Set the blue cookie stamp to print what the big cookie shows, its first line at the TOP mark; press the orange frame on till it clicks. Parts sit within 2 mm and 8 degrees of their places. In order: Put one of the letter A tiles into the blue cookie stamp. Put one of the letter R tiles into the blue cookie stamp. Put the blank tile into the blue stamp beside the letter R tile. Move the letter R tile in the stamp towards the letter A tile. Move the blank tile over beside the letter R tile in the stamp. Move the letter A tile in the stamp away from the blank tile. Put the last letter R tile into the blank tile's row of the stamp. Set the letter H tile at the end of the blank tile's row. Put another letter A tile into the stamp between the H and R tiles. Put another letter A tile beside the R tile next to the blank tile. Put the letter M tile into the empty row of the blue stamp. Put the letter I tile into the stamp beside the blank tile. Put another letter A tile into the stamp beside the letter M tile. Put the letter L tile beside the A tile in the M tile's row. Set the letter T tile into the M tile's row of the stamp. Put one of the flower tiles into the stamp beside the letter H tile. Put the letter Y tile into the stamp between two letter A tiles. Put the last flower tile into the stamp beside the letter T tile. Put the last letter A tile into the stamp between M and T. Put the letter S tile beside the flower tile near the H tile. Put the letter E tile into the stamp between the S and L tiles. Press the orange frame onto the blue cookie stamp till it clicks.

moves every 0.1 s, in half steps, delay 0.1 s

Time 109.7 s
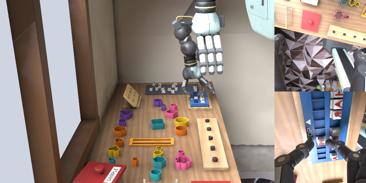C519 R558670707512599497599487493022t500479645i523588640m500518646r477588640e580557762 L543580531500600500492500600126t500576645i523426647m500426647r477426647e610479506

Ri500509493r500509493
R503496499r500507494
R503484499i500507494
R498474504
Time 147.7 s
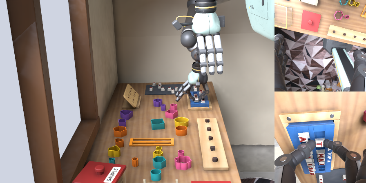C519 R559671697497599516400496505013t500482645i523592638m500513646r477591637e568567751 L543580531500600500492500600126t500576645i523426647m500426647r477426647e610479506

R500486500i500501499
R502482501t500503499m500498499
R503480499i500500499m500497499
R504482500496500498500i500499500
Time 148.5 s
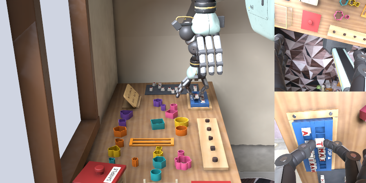C519 R559667698503600502400503508012t500483644i523590638m500513646r477591638e577560759 L543580531500600500492500600126t500576645i523426647m500426647r477426647e610479506

hold
hold
R501498498
hold
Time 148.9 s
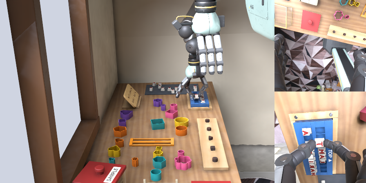C519 R559666698504600496400505508012t500483644i523590638m500513646r477591638e580559761 L543580531500600500492500600126t500576645i523426647m500426647r477426647e610479506

hold
hold
R503498499
hold
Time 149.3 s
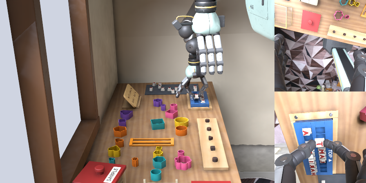C519 R559666698504600496400505508012t500483644i523590638m500513646r477591638e580559761 L543580531500600500492500600126t500576645i523426647m500426647r477426647e610479506

hold
hold
R498500499503498495500
R496502498505494489500
R496510500505496494500
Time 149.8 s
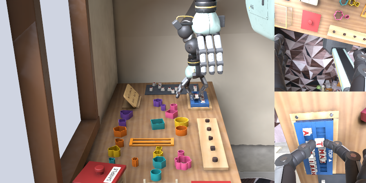C519 R559666698506600497400506508012t500483644i523590638m500513646r477591638e578559761 L543580531500600500492500600126t500576645i523426647m500426647r477426647e610479506

R500516500
R504516500
R502510501
R502504501
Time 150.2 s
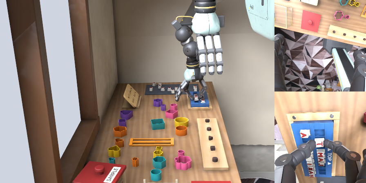C519 R558670698509600500401509506012t500483644i523590638m500513646r477591638e575561758 L543580531500600500492500600126t500576645i523426647m500426647r477426647e610479506

R501502498
R499502497
R497500496
R501502498494500504500
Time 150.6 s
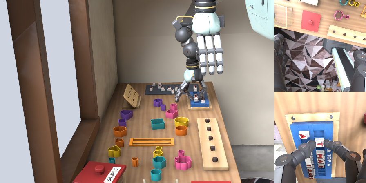C519 R558670697509600500401509506012t500483644i523590638m500513646r477591638e575562758 L543580531500600500492500600126t500576645i523426647m500426647r477426647e610479506

R504504502486502506500t500502500
R508504506477502511500
R507504508470502514500
R505502507479502510500t500501500m500499500
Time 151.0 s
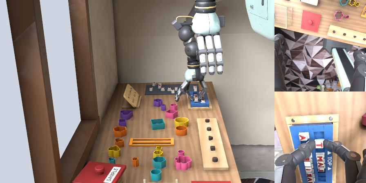C519 R558671698503599487400504506012t500483645i523590638m500512645r477591638e582559762 L543580531500600500492500600126t500576645i523426647m500426647r477426647e610479506

Rt500499500m500501500
R501500498499500502500
Rt500498500m500501500
Rm500501500
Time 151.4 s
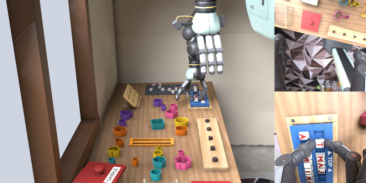C519 R558671698500598481400501506014t500483645i523590638m500514646r477591638e588556766 L543580531500600500492500600126t500576645i523426647m500426647r477426647e610479506

Rt500498500
hold
Rt500498500
Rt500498500
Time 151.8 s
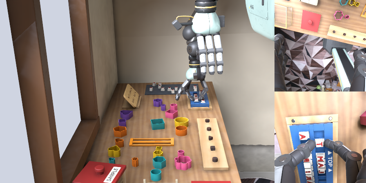C519 R559671698500598481400501506016t500481644i523590638m500515646r477591638e589556766 L543580531500600500492500600126t500576645i523426647m500426647r477426647e610479506

Rt500498500
R501494498
R501492498
R502494501i500504497m500502500r500504497
R502496501t500500501i500508495m500503500r500508495
